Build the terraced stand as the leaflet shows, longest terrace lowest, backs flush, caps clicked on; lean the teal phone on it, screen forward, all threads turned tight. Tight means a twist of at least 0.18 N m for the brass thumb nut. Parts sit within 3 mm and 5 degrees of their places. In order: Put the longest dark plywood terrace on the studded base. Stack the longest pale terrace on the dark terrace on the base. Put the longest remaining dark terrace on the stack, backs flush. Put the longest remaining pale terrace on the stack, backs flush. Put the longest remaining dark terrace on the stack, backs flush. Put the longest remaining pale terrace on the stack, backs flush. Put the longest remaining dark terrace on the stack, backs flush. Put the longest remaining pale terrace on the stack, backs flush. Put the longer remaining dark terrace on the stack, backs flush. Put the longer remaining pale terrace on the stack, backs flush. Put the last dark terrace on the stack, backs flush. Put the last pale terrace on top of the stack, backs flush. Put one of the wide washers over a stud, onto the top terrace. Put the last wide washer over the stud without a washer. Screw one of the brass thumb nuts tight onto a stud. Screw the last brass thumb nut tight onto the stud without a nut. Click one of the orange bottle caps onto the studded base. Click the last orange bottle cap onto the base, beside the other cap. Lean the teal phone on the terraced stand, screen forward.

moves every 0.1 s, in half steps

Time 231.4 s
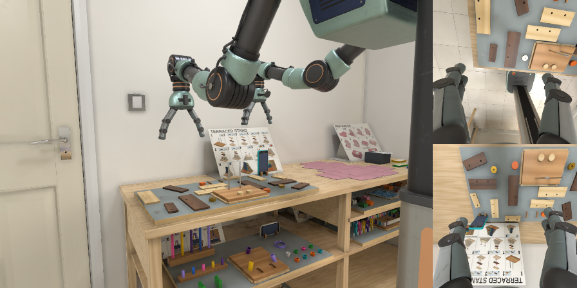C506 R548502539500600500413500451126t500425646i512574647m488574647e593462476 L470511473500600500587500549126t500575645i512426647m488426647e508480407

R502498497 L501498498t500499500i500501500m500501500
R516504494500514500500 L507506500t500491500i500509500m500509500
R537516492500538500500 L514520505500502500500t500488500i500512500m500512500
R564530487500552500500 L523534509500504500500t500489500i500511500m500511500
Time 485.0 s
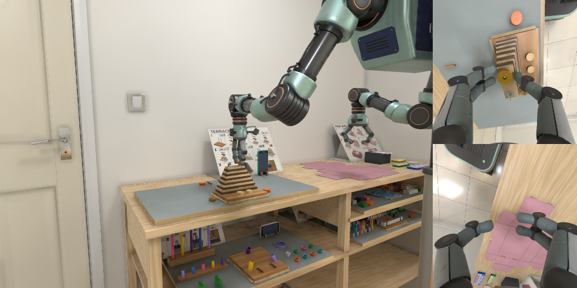C506 R672532555500600500424500566035t500474630i512526631m488525631e696499483 L524541508501600500530500404031t500524646i512476647m488476647e550489433

L501496498500386500500
L501498498500386500500
L501498498500388500500
L503498499499388502500
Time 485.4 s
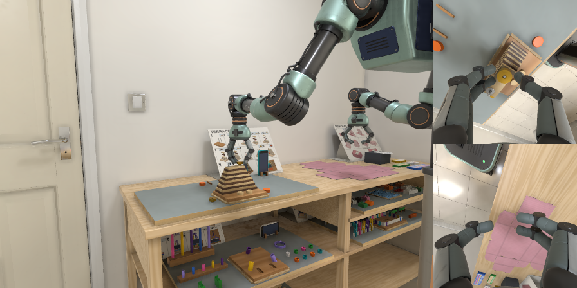C506 R672532555500600500424500566035t500474630i512526631m488525631e696499483 L524541507501600500591499458031t500524646i512476647m488476647e550489432

L503498499499386502500
L503498499500384500500
L501498498502386501500
L502498496500386500500
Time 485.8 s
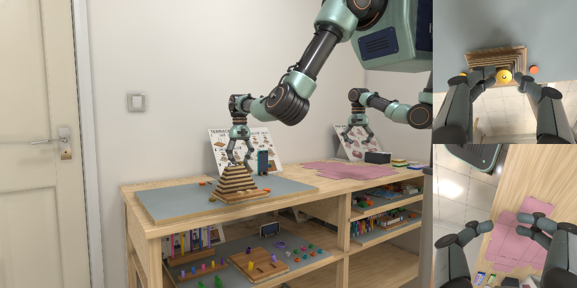C506 R672532555500600500424500566035t500474630i512526631m488525631e696499483 L524541508500600500592500539031t500524646i512476647m488476647e550489432

L504498497500388500500
L503498499500386500500
L503498499499384502500
L501496498499388502500
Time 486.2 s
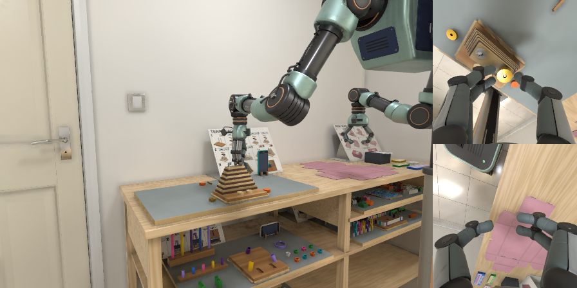C506 R672532555500600500424500566035t500474630i512526631m488525631e696499483 L524541507500600500532500595031t500524646i512476647m488476647e550489432

L503496499500394500500
L501498498500432500500
hold
hold
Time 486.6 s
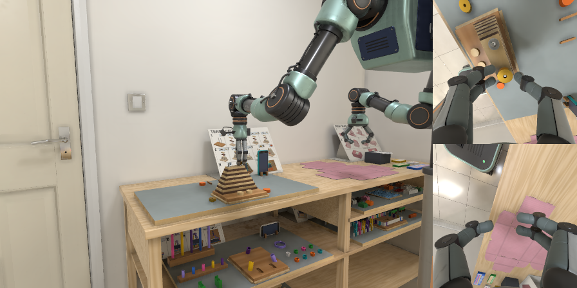C506 R672532555500600500424500566035t500474630i512526631m488525631e696499483 L524541507500600500492500600031t500524646i512476647m488476647e550489432

hold
Lt500495500i500506500m500505500
hold
L501500498500504500500t500495500i500506500m500505500
L501500498500510500500t500500499i500506500m500505500
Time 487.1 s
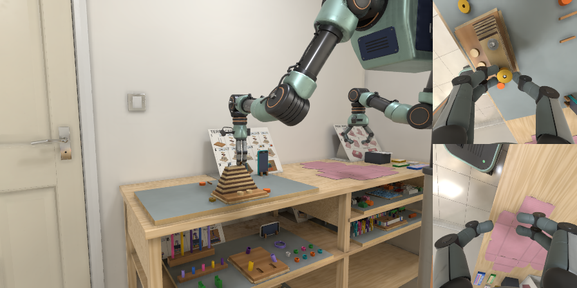C506 R672532555500600500424500566035t500474630i512526631m488525631e696499483 L524542508500600500495500600022t500521646i512482647m488481647e550489432

L501498498500518500500t500501500i500506500m500505500
L503498499502532501500i500501499m500505500
L503498499502564501500t500497499i500504498m500501499
L501498498500594500500t500490497i500508497m500504498
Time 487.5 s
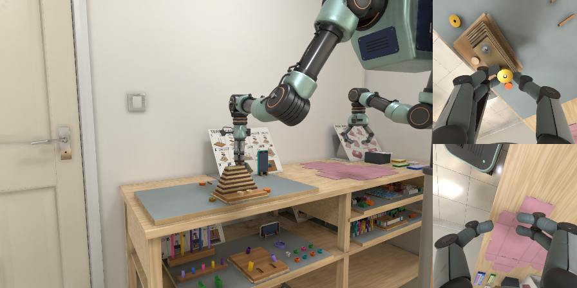C506 R672532554500600500424500566035t500474630i512526631m488525631e696499483 L524542507500600500530500596020t500521645i512483647m488485646e550489432

L500498500500610500500t500485495i500513496m500509497
L502498501500610500500t500487495m500508497
L501496498500610500500t500487495i500513495m500509496
L501496498500610500500t500487495m500510496
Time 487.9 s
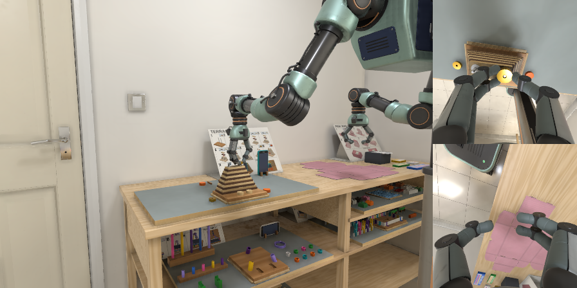C506 R672532555500600500424500566035t500474630i512526631m488525631e696499483 L524542507500600500589500545017t500519645i512484647m488486646e550489432

L502498501500612500500
L502496501500612500500m500509497
L503496499501612498500
L503496499501612498500
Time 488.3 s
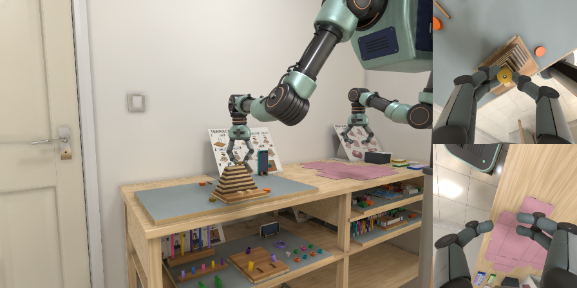C506 R672532555500600500424500566035t500474630i512526631m488525631e696499483 L524542507501600500594499465017t500519645i512484647m488486646e550489432

L503496499500612500500t500488496i500512496m500508497
L504496500500610500500t500486494i500513495m500509496
L504496500500612500500
L504496500500612500500
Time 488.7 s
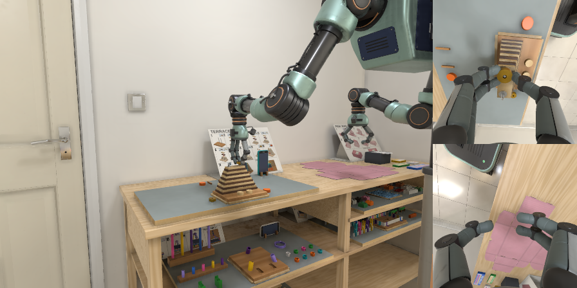C506 R672532555500600500424500566035t500474630i512526631m488525631e696499483 L524542507500600500539500408017t500519645i512484647m488486646e550489433

L503496499500610500500t500487495m500509497
L503496499500612500500
L505496498500612500500
L505496498500614500500t500488495i500512495m500508497
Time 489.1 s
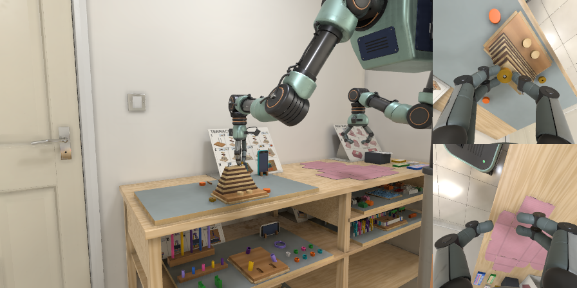C506 R672532555500600500424500566035t500474630i512526631m488525631e696499483 L524542508500600500460500408017t500519645i512484647m488486646e550489433

L504496497500612500500t500487495i500513495m500509497
L504496497500612500500
L504496497500612500500t500489496i500511496m500507497
L504496497500612500500t500487495i500512496m500508497
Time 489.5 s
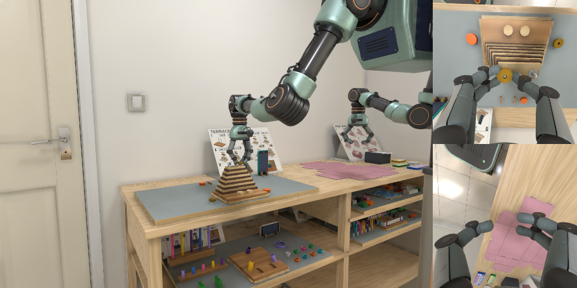C506 R672532555500600500424500566035t500474630i512526631m488525631e696499483 L524542508500600500406500466017t500520645i512485647m488486646e550489432

L502496496500612500500t500486495m500509497
L502496496500614500500i500513495
L502496496499612502500
L502496496499612502500
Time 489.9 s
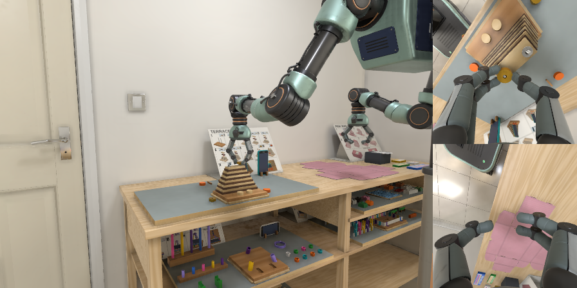C506 R672532555500600500424500566035t500474630i512526631m488525631e696499483 L524542508500600500411500546017t500519645i512484647m488486646e550489432

L502496496500610500500
L501496498500604500500
L499496497500566500500
L499496497500526500500
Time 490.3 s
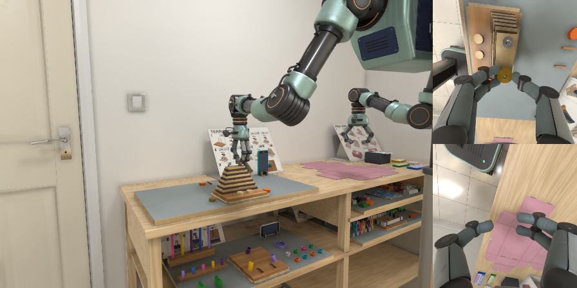C506 R672532555500600500424500566035t500474630i512526631m488525631e696499483 L524542508500600500452500588017t500520645i512485647m488486646e550489433

hold
L501496498
Lt500489496i500510496m500507497
L501496498502496501500t500496499i500503499m500502499
L501496498502488501500t500501500i500499500m500499500
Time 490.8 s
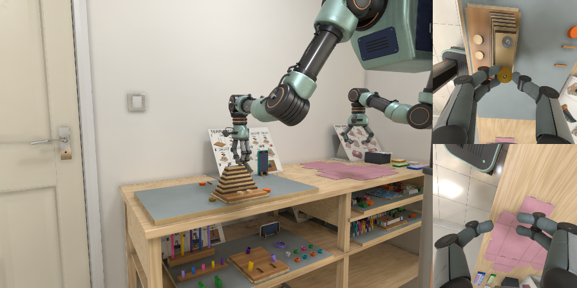C506 R672532555500600500424500566035t500474630i512526631m488525631e696499483 L524542508500600500452500588018t500520645i512484647m488485646e550489432

L501496498500452500500t500502500i500498500m500498500
L501496498500412500500t500503500i500497500m500497500
L501496498500390500500t500504500i500496500m500496500
L503498499500386500500i500494500m500493500
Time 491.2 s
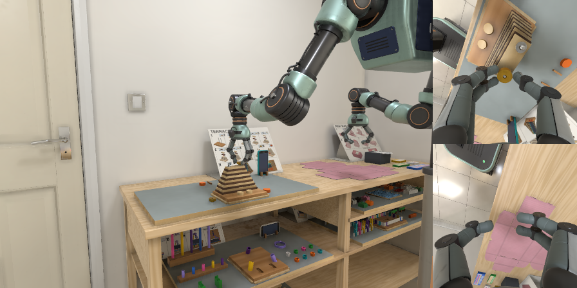C506 R672532555500600500424500566035t500474630i512526631m488525631e696499483 L524541507500600500414500550025t500524646i512481647m488482646e550489432

L503498499500386500500t500501500m500495500
L503498499500386500500
L501498498500388500500
L501498498500384500500
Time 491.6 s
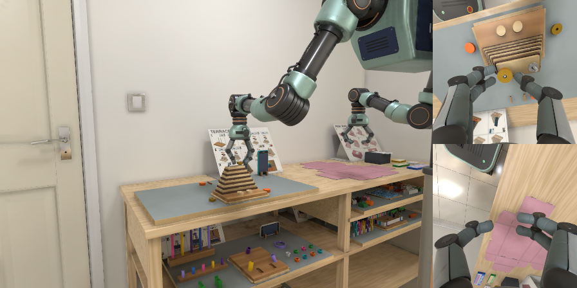C506 R672532555500600500424500566035t500474630i512526631m488525631e696499483 L524541508500600500405500470031t500525646i512476647m488477647e550489432

L503498499500386500500
L504498497500388500500
L504498497500384500500
L501498498500386500500
